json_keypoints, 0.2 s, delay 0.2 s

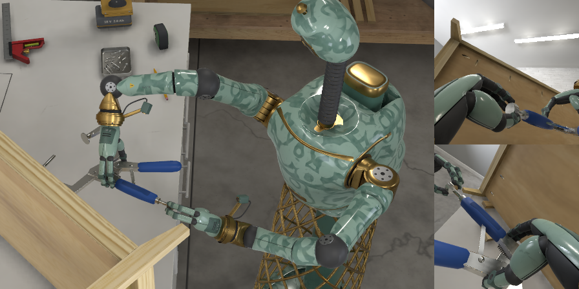R 490 -269 157, -2 20 -98, 88 47 7, 68, tips 13 -1 104, 17 80 105, 3 80 105. L 461 -104 153, 34 -94 1, -65 -24 -72, 14, tips 13 -26 104, 18 -53 105, 3 -53 105. Camera 1119 679 1450, -49 -48 -73, -72 70 2
{"right": {"points": [492.7, -292.9, 275.1, 451.1, -290.3, 154.3, 528.4, -248.7, 160.6], "thumb": [12.8, -0.5, 104.5], "index": [17.1, 80.4, 105.4], "middle": [3.3, 79.8, 105.0]}, "left": {"points": [419.5, 8.5, 152.0, 449.6, -108.3, 140.4, 471.8, -100.1, 164.9], "thumb": [12.9, -26.5, 104.1], "index": [18.4, -53.5, 105.3], "middle": [3.1, -52.9, 104.8]}}

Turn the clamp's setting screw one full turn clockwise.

{"right": {"points": [492.2, -292.7, 277.2, 457.0, -286.7, 156.9, 521.2, -252.0, 162.1], "thumb": [14.3, 35.5, 100.5], "index": [17.0, 56.6, 104.6], "middle": [3.1, 67.9, 104.2]}, "left": {"points": [420.0, 8.3, 151.4, 460.8, -104.6, 141.9, 461.2, -104.4, 161.9], "thumb": [14.1, -39.3, 100.1], "index": [17.7, -43.8, 102.2], "middle": [3.4, -51.0, 103.9]}}
